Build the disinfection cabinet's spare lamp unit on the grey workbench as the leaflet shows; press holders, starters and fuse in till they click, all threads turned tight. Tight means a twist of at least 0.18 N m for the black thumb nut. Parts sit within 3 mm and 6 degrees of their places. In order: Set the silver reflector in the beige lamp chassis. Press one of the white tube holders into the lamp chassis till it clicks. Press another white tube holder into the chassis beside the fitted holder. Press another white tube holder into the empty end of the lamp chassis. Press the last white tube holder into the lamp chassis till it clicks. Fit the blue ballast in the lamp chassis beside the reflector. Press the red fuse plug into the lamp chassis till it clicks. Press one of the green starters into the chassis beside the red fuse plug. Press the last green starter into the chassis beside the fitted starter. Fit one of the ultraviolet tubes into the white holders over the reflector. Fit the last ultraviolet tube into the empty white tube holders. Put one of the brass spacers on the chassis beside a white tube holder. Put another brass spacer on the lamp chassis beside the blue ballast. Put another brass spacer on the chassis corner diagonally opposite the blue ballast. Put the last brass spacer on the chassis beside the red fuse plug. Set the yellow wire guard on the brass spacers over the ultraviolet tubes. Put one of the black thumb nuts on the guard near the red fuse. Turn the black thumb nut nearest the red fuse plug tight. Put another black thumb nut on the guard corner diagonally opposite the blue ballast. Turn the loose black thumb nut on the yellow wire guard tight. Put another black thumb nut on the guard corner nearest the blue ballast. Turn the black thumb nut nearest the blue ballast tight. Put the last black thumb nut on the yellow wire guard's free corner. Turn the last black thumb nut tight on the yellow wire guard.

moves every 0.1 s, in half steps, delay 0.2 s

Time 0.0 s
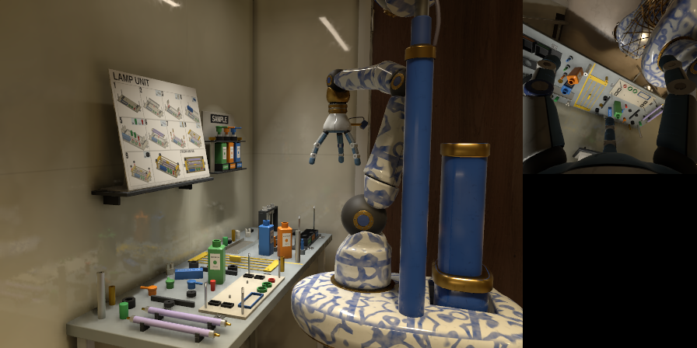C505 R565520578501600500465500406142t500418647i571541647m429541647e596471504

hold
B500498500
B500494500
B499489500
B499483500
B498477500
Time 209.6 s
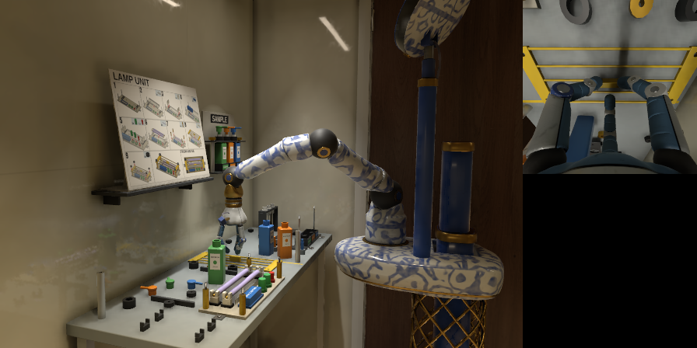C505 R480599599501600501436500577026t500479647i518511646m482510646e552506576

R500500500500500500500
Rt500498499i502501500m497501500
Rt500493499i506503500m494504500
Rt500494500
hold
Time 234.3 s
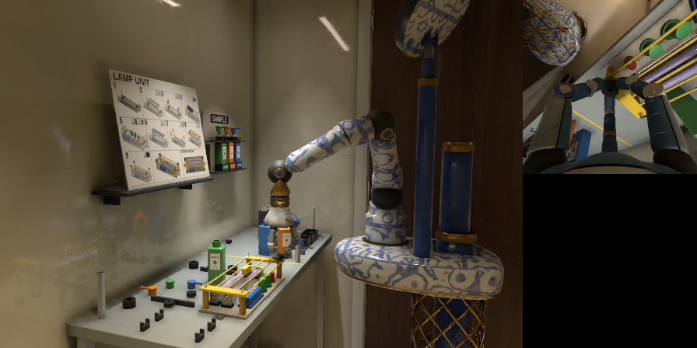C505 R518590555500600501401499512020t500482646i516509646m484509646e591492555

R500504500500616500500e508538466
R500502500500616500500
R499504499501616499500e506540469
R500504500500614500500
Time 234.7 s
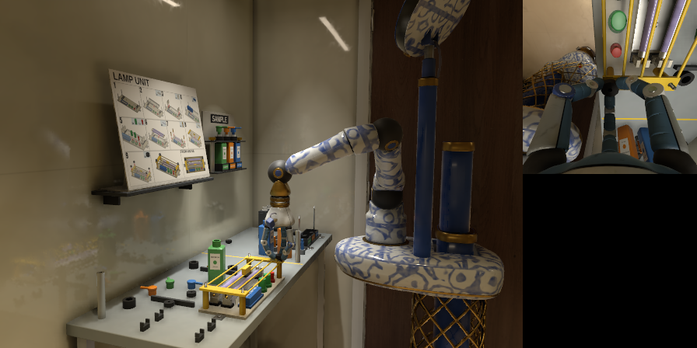C505 R518590555500600501444499583020t500482646i516509646m484509646e594499547

R500504500500616500500e504538473
R499504501500616500500
R499504501501616499500e501540476
R499504501500616500500
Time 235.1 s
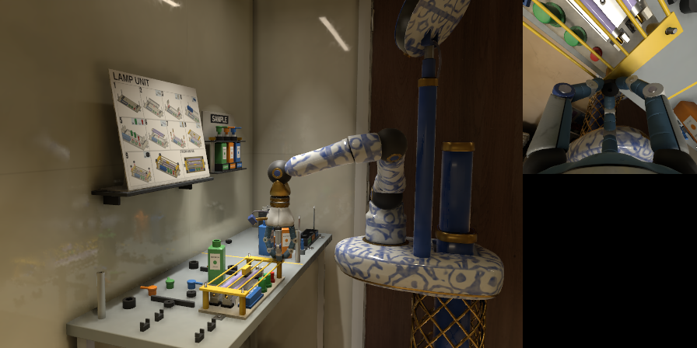C505 R518590555500600501524499597020t500482646i516508646m485509646e595507541

R499504501500616500500e500538480
R499504501500616500500
R499504501501618499500e497538483
R500504503501610499500
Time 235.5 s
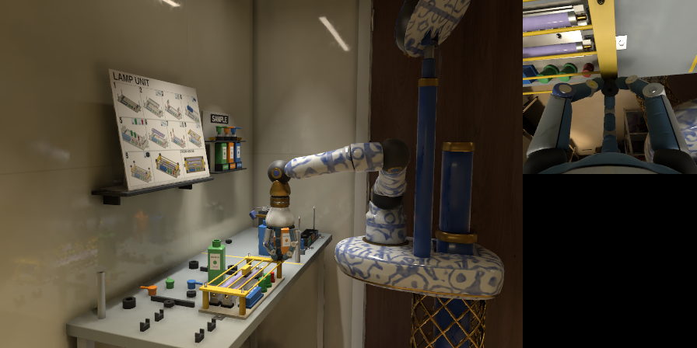C505 R518590555500600501588500547020t500482646i516509646m484509646e596514537

R500504503501570499500
hold
hold
hold
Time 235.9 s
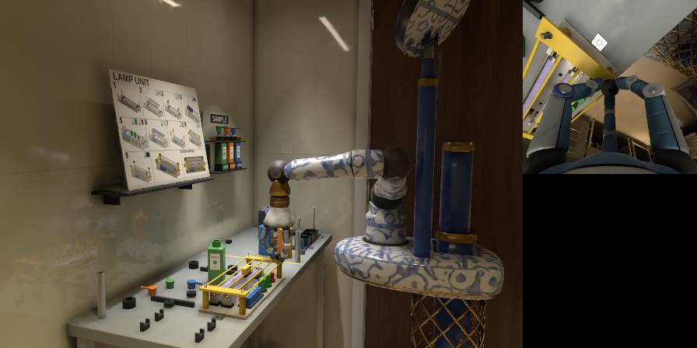C505 R518590555500600501599500487020t500482646i516508646m485508646e596520534

R500504503500504500500t500507497i491495496m508495496
Rt500501500i499500500m501500500
R500504503500494500500t500499500i501500500m499500500
R500504503500474500500t500498500i501501500m499501500e496498501
R500504503500436500500t500498500i502501500m498501500
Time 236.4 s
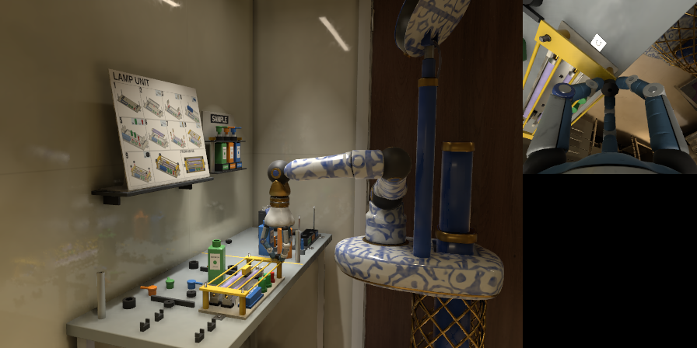C505 R518590555500600500599500484021t500481646i517509646m484509646e596520534

R500502503500402500500t500497500i502501500m498501500e497476511
R500500503500386500500t500497500i503501500m497502500
R500500500500384500500m497502500e497468517
R500498500500384500500t500498500i502501500
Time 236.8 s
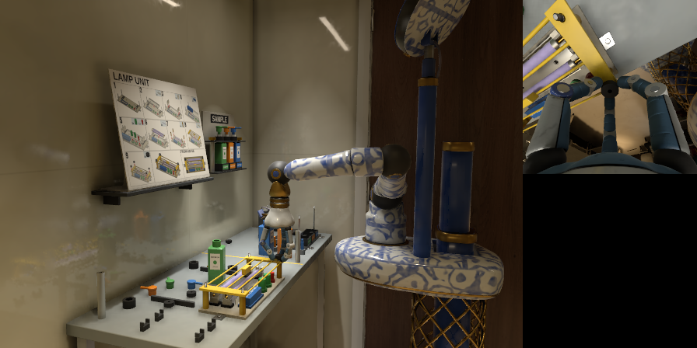C505 R518591555500600501597500525026t500479646i519510646m482510647e596517535

R500498500500384500500i501501500m498501500e497466520
R500498500500384500500t500499500
R500500500499384501500t500499500i500501500e496466521
R501500501497384500500
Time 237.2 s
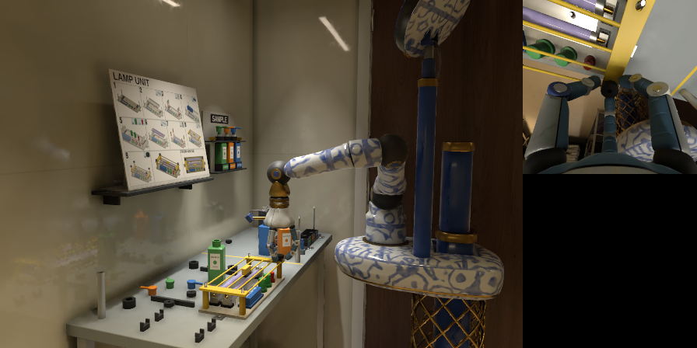C505 R518591555500600501545499589032t500476646i521511646m479512647e595510539

R501500501499386499500
R500498500500386500500e493468527
R500498500500384500500
R500498500499384501500e493468530
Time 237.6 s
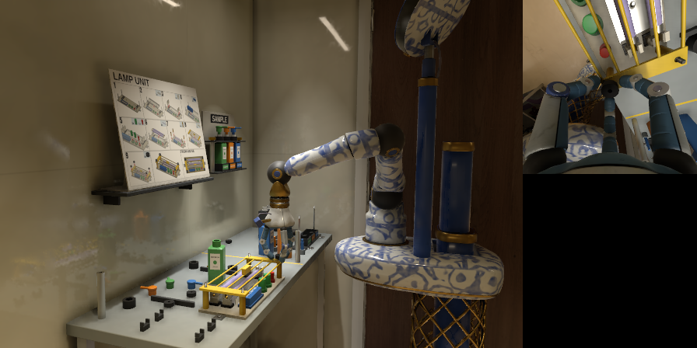C505 R518591555501600501464499593034t500475646i521512647m478512647e594502545

R500498500499384501500
R500498500500384500500
R500498500500384500500e486472534
R500498500500384500500
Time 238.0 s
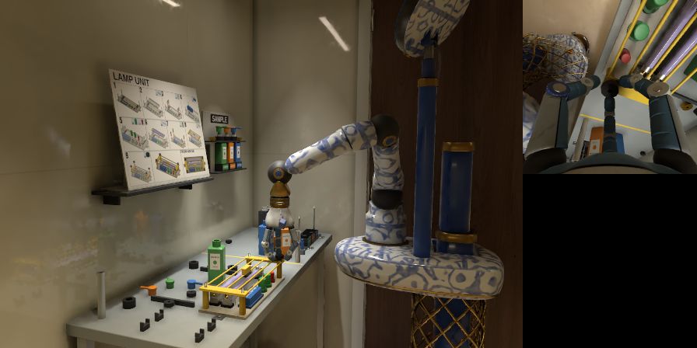C505 R518591555500600501406499535034t500475646i521512647m478512647e593495551

R500500500500384500500
R500498500500386500500e486478534
R499498501500386500500
R500498500499384499500e485482533
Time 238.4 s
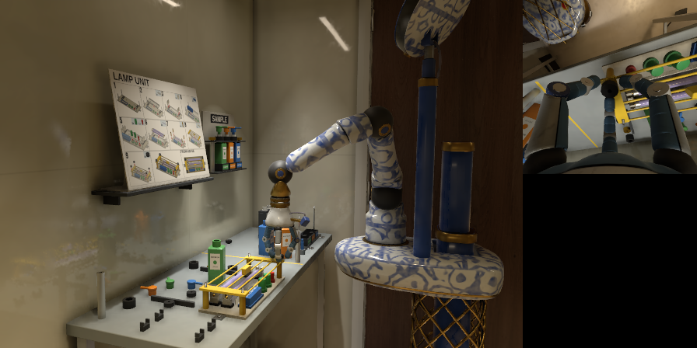C505 R518591555500600501412500453034t500475646i521512647m478512647e590489559

R500498500499384499500
R500500500500384500500
R500500500500384500500e487486530
R501498501500386500500
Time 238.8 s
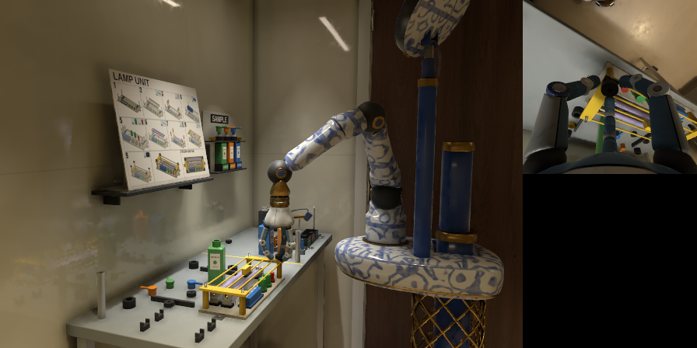C505 R518591555500600501476501403034t500475646i521512647m478512647e586485566

R500498500500384500500
R500498500500384500500e487490527
R500498500500392500500
R501500501500432500500
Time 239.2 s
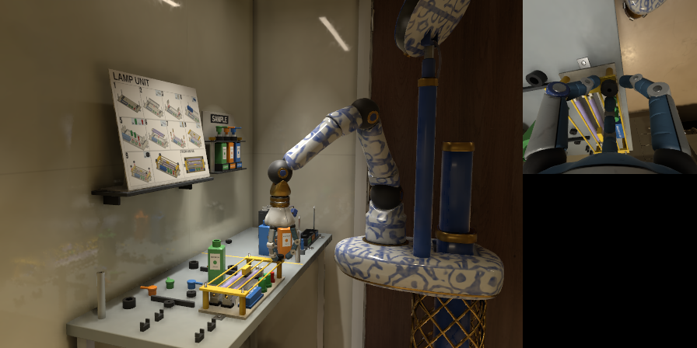C505 R518591555500600501557501418034t500475646i521512647m478512647e583483573

R501500501499474499500
R500500500
hold
Rt500502500i498499500m503499500
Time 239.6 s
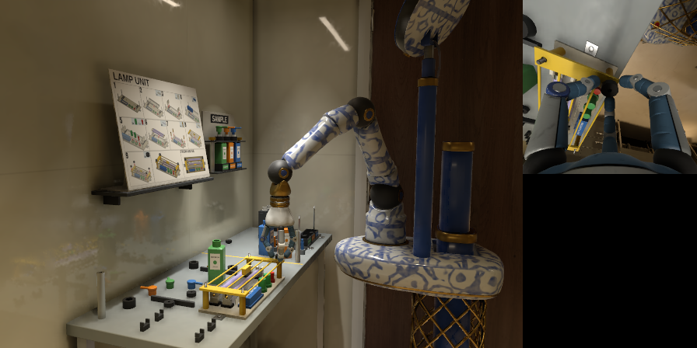C505 R518591555500600501590500456034t500475646i521512647m478512647e581481576

Rt500505500i496498500m505498500
hold
Rt500505500i496498500m505497500
Rt500505500i496497500m504497500
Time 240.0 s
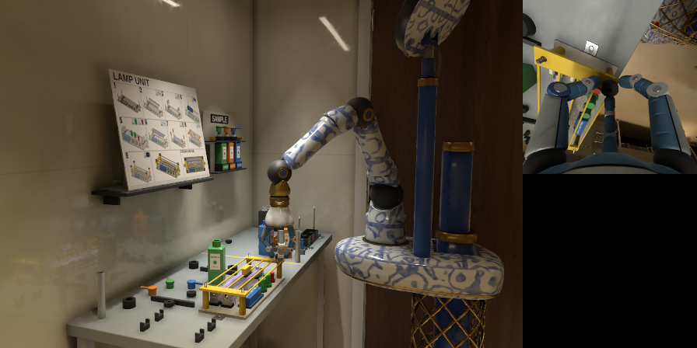C505 R518591555501600501590500456030t500477646i520512647m480511647e581482576

Rt500499500i496497500m502499500
Rt500503499i497498499m504498498
Rt500508496i490495495m511494494
Rt500514494i484491491m517490491
Rt500515493i483490490m518489490
R500498500500508500500
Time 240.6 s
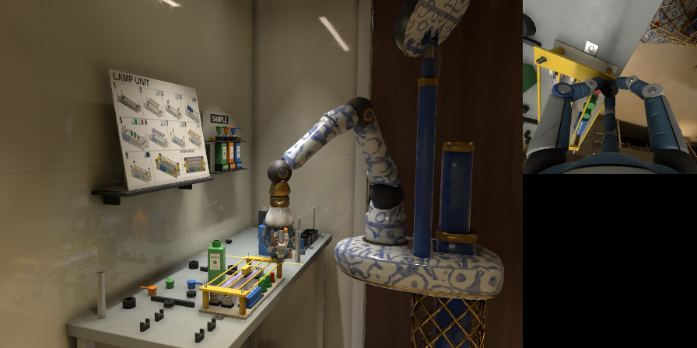C505 R518591555501600501590500456021t500481646i516509647m484509647e581482576

R500498500501548501500e510504484
R500500500501590501500
R501500499500612500500t500513494i483492490m517488490e515508470
R500500500500618500500
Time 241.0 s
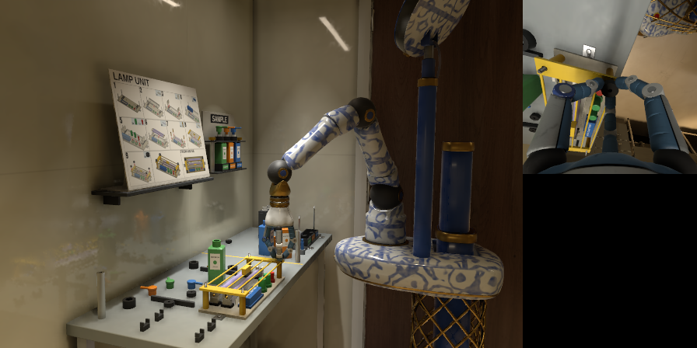C505 R518591555500600501578501437020t500482646i516508646m485510646e582482575

R500500500500618500500
R500500500500618500500i482494491m516488490e515514467
R500500500500618500500
R500500500500618500500e517520463
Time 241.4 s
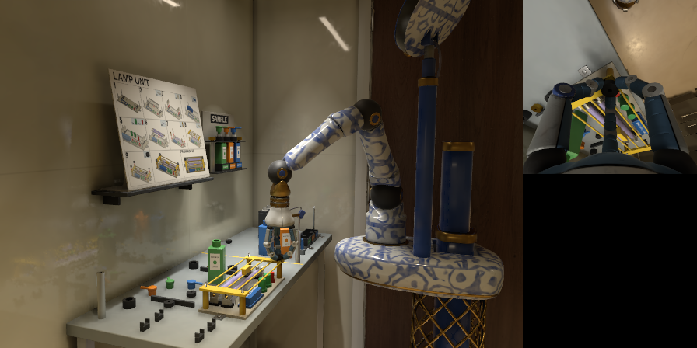C505 R518591555500600501504501400020t500482646i516508646m485510646e585484569

R500500500500618500500
R500500500501618499500
R500502500501618499500e514524460
R500502500500618500500
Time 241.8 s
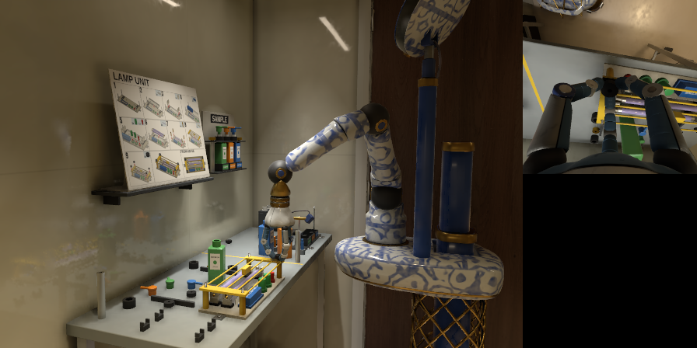C505 R518591555500600501427500432020t500482646i516508646m485509646e588487562

R500502500500618500500e515530462
R500502500500618500500
R500502500501616499500
R501502501501618499500e511534463
